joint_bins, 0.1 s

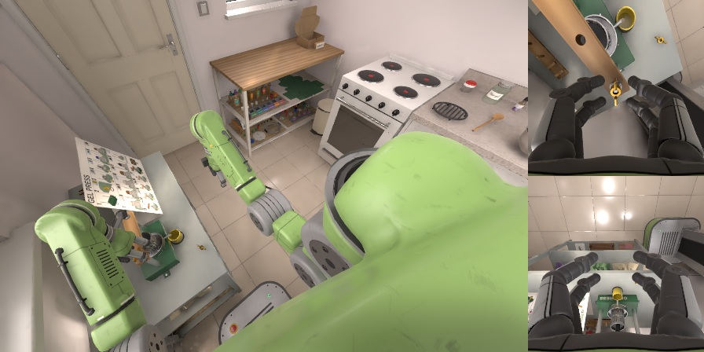R joints -1 3 61 53 109 160 -69, 545 -185 237, 0 0 -100, -100 1 0, 49, tips 18 -33 147, 18 33 147, -18 33 147, -18 -33 147. L joints -2 -20 72 66 107 163 163, 464 182 217, 0 0 -100, -59 -80 0, 32, tips 18 24 146, 18 -24 146, -18 -23 147, -18 24 147. Torso joints 767. Base. Camera 92 -45 845, 47 -36 -81, -61 -79 0

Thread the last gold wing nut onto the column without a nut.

128 127 135 123 127 129 127 100 128 128 128 128 128 128 128 128 128 128 128 128 128 124 144 117 125 131 125 71 128 128 128 128 128 128 128 128 128 128 128 128 127 128 128 128
